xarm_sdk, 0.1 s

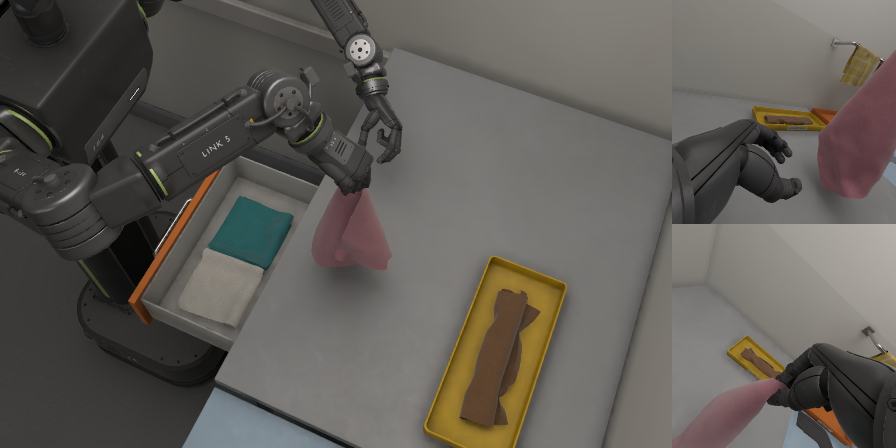R 589 -15 1258, 1 4 -100, 100 2 1, 0, tips 13 32 106, 20 40 105, 6 42 106, -9 36 47, -18 35 43. L 543 197 1010, -4 -85 -53, -100 5 0, 27, tips 12 -20 105, 20 -59 106, 5 -59 105, -8 -34 55, -18 -33 50. Base. Camera 806 -530 2172, -20 42 -88, 91 42 -1
right.set_servo_cartesian([588.6, -14.8, 1258.1, 179.3, -2.4, 91.0])
right.set_gripper_position(0)
right.move_thumb(12.6, 32.2, 105.7)
right.move_index(20.4, 40.2, 104.9)
right.move_middle(5.6, 41.6, 106.4)
right.move_ring(-8.5, 35.9, 47.1)
right.move_little(-18.2, 34.9, 42.6)
left.set_servo_cartesian([542.5, 196.9, 1010.4, -179.9, -57.9, -92.7])
left.set_gripper_position(282)
left.move_thumb(12.3, -19.6, 104.7)
left.move_index(19.5, -59.0, 105.6)
left.move_middle(5.3, -59.0, 105.4)
left.move_ring(-8.2, -33.7, 55.5)
left.move_little(-17.7, -33.0, 50.3)
base.move(0.0, 0.0, 0.0)

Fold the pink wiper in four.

right.set_servo_cartesian([591.3, -19.8, 1258.5, 179.0, -5.0, 79.6])
right.move_thumb(13.7, 46.8, 100.2)
right.move_index(17.9, 33.9, 102.2)
right.move_middle(4.4, 34.9, 103.3)
right.move_ring(-8.6, 36.0, 46.9)
right.move_little(-17.9, 34.9, 42.6)
left.set_servo_cartesian([542.6, 196.9, 1010.4, -179.9, -57.9, -92.7])
left.set_gripper_position(287)
left.move_thumb(12.3, -19.7, 104.7)
left.move_index(19.4, -58.8, 105.6)
left.move_middle(5.3, -58.9, 105.4)
left.move_ring(-8.2, -33.6, 55.5)
left.move_little(-17.5, -33.0, 50.3)
base.move(-0.1, 0.0, 0.0)
